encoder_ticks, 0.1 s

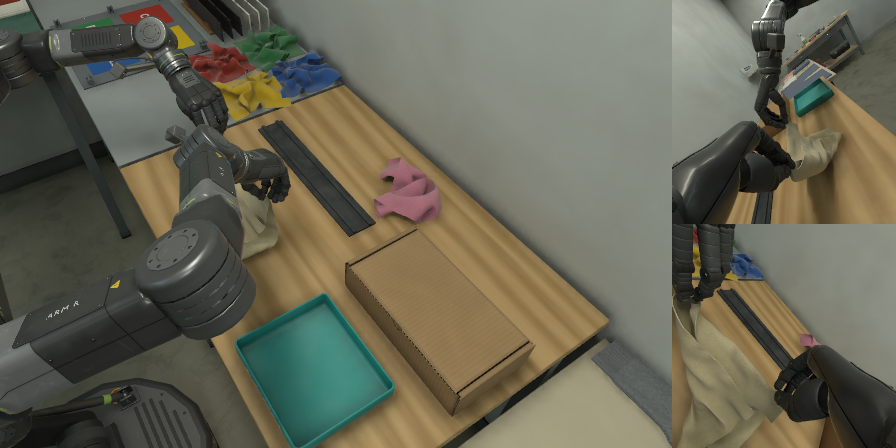R joints 117 20 -113 99 69 -53 72, 538 6 129, 6 2 -100, 95 32 6, 0, tips 15 44 123, 22 57 125, 4 56 125, -13 52 122, -28 53 110. L joints 90 57 -82 87 137 -62 -64, 509 188 152, 5 -35 -94, -12 93 -35, 0, tips 13 -48 123, 22 -51 126, 5 -53 127, -13 -47 122, -27 -49 109. Torso joints 258. Base. Camera 278 -651 841, 36 55 -76, 84 -55 0
3377,2277,764,3177,2837,1439,2869,0,15,44,123,22,57,125,4,56,125,-13,52,122,-28,53,110,3075,2691,1116,3033,3601,1343,1324,0,13,-48,123,22,-51,126,5,-53,127,-13,-47,122,-27,-49,109,258,0,0,2048

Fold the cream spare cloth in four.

3416,2321,786,3231,2858,1422,2853,0,19,70,109,20,42,119,4,47,121,-13,52,122,-28,53,110,3107,2702,1119,3077,3580,1362,1398,0,19,-74,108,19,-31,116,5,-40,121,-13,-47,122,-27,-49,109,258,0,0,2048
